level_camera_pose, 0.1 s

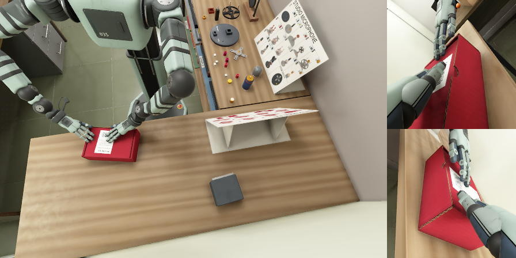R -533 912 340, 17 98 -11, 82 -20 -53, 25, tips 47 87 62, 22 120 81, 4 129 84, -15 122 82. L -327 909 333, -18 98 -10, 86 21 46, 24, tips 47 -87 63, 22 -120 81, -1 -127 87, -14 -121 84. Base. Camera 1754, 1 93 36, 100 -2 0
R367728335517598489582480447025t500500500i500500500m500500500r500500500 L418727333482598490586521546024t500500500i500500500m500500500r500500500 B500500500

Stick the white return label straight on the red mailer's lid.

R367729335515598491583483446010i500499502m499492508r499498502 L415729338484598492587518545009m507511510r500500499
